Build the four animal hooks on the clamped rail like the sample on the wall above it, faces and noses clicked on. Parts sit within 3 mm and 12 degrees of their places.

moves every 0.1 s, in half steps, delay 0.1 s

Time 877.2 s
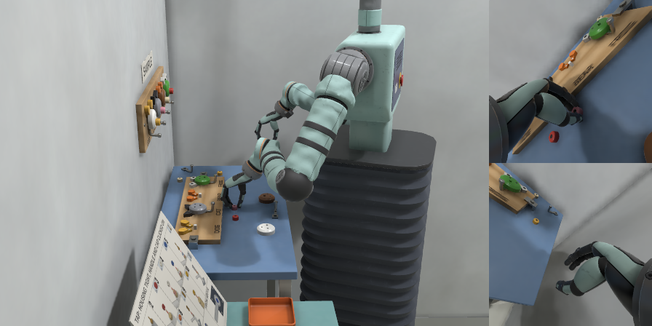C522 R522677745500600500405500533031t512517604i520561605m505561605e612662741 L494696654499600500600501501012t512474606i519451605m505449605e534648581

L473428485500512500500t500497498e472470475
L447418472500522500500e452440455
L418446457500534498500
L399480447500542498500
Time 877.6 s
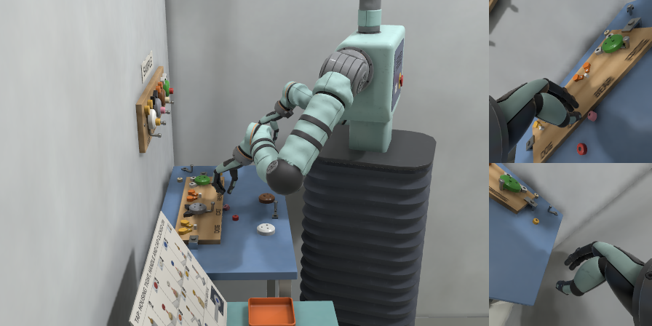C522 R522677745500600500405500533031t512517604i520561605m505561605e612662741 L486682650500600500599500489005t512470604i519454604m505452604e528641575

L415498454500534500500t500501501
L450502473500520502500
L484500491
hold
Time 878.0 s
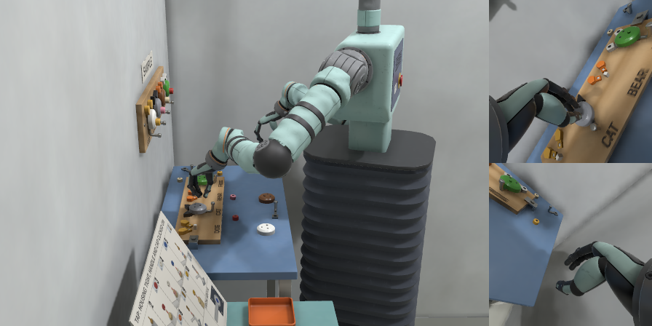C522 R522677745500600500405500533031t512517604i520561605m505561605e612662741 L470682642500600500595500469005t512471604i519454604m505452603e521625566

hold
Lt500496500
hold
hold
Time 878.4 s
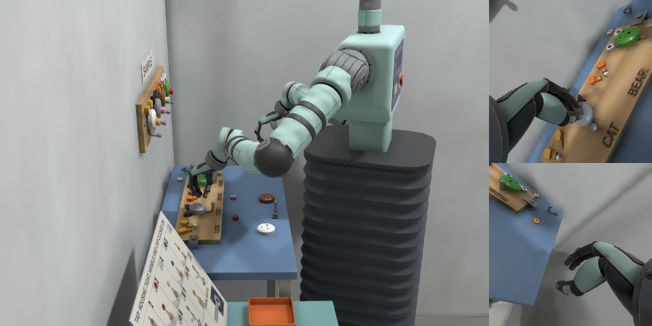C522 R522677745500600500405500533031t512517604i520561605m505561605e612662741 L471682642500600500595500469004t512470605i519454604m505452603e521625566

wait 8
L502496500
hold
hold
L498498502516500497500t500505500i501495502m500496502
L493500507529500494500t500511500i501489502m500491502
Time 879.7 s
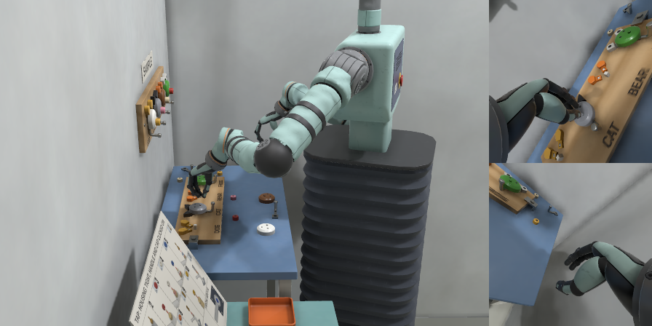C522 R522677745500600500405500533031t512517604i520561605m505561605e612662741 L471682641500600500595500469002t512467605i519454604m505452603e521625566

L491502508535500493500t500516500i501485501m500486501
L491500506536500495500t500514500i500487500m500487500
L495498505522500498500i500492500m500492500
hold
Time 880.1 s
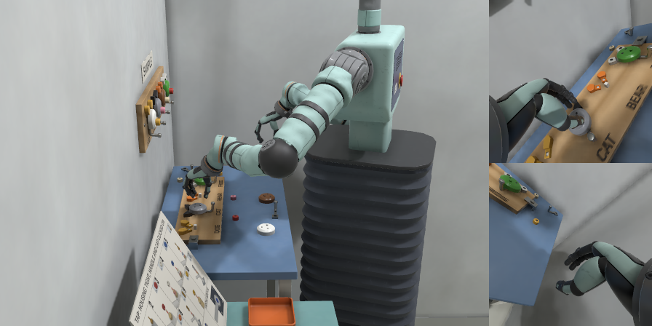C522 R522677745500600500405500533031t512517604i520561605m505561605e612662741 L468683644505596526595504469032t512483605i520438605m505438605e524624562

hold
hold
L504508501t500495500i500503500m500503500
L504518499t500489500i500509500m500508500
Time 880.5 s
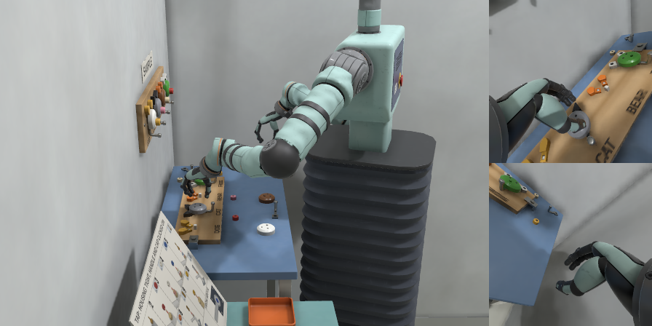C522 R522677745500600500405500533031t512517604i520561605m505561605e612662741 L468683644505596527595504469036t512485605i520436605m505436605e524624562

L502516500t500487500i500512500m500512500
L500510502t500494500i500507500m500507500
L502504502t501495498i500503499m500503499
L502500500t500498500i500503500m500502500
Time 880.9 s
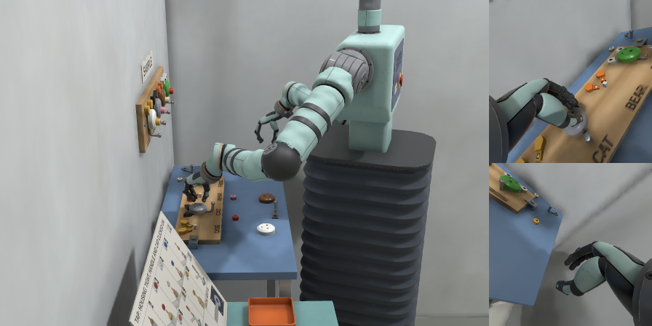C522 R522677745500600500405500533031t512517604i520561605m505561605e612662741 L468687644505596527595504469015t512474605i520447606m505446605e525626563

Lt500498500i500502500m500501500
Lt501494498i500504499m500503499
L502496502t500499500i500502500m500502500
Lt500498500i500501500m500501500
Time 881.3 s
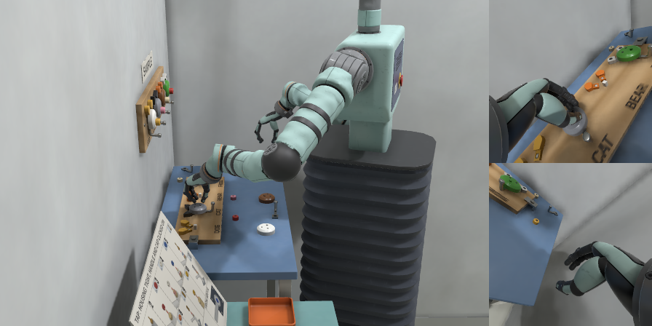C522 R522677745500600500405500533031t512517604i520561605m505561605e612662741 L468687644505596527595504469007t513469603i520450605m505449604e525626563

Lt499501501i500502499m500501499
Lm500501499
Li500501500
hold
hold
hold
hold
hold
hold
hold
Lt500498500
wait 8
Lt501495499
hold
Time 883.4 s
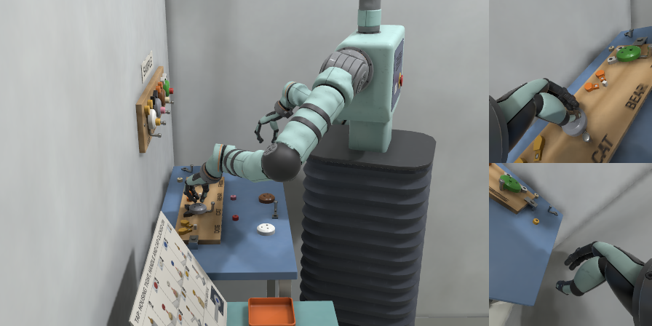C522 R522677745500600500405500533031t512517604i520561605m505561605e612662741 L468687644505596527595504469005t513468604i520452605m505450604e525626563

hold
hold
hold
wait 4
Lt499512501i500494500m500495501
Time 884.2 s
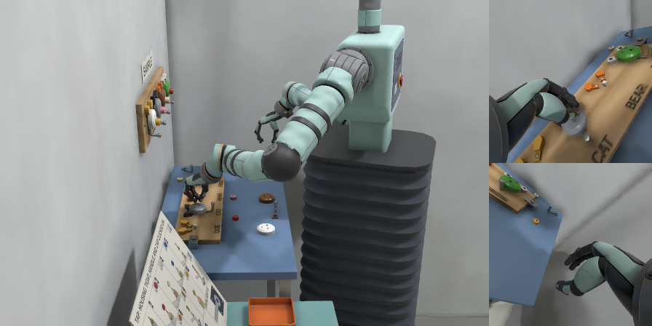C522 R522677745500600500405500533031t512517604i520561605m505561605e612662741 L468687644505596527595504469000t513464603i520452605m505450604e525626563

Lt499518501i500488500m500490501
Lt499518501i500487501m500488501
hold
hold
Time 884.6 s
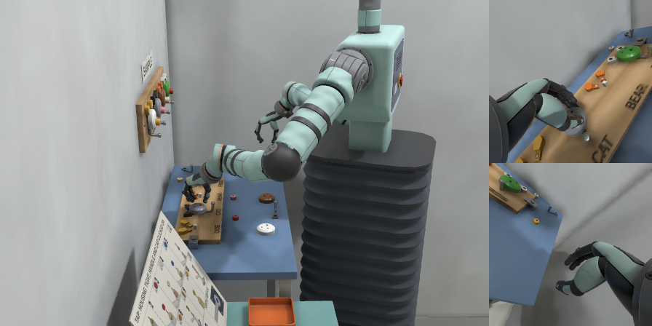C522 R522677745500600500405500533031t512517604i520561605m505561605e612662741 L468687644505596527595504469028t512480605i520440605m505440605e525626563

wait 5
Lt501498500i500502500m500502500
L502494500t501493499i500504499
Lt500497500i500503500
Lt500497500i500502500
